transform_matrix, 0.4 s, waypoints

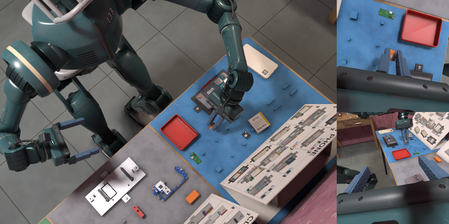R 288 -232 201, 34 88 -32, 94 -30 18, 110. L 515 93 55, -3 -53 -85, -100 6 0, 14. Base. Camera 791 -321 1400, -29 24 -93, 73 68 -5
right matrix: -0.066 0.936 0.345 0.288 0.364 -0.299 0.882 -0.232 0.929 0.183 -0.321 0.201; gripper: 0.110
left matrix: -0.051 -0.998 -0.033 0.515 -0.845 0.061 -0.532 0.093 0.533 0.001 -0.846 0.055; gripper: 0.014
base: 0.000 0.000 0.000

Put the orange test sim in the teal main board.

right matrix: -0.065 0.936 0.345 0.288 0.365 -0.299 0.882 -0.232 0.929 0.183 -0.322 0.200
left matrix: -0.047 -0.998 -0.033 0.475 -0.894 0.057 -0.445 0.179 0.446 0.009 -0.895 0.055; gripper: 0.012
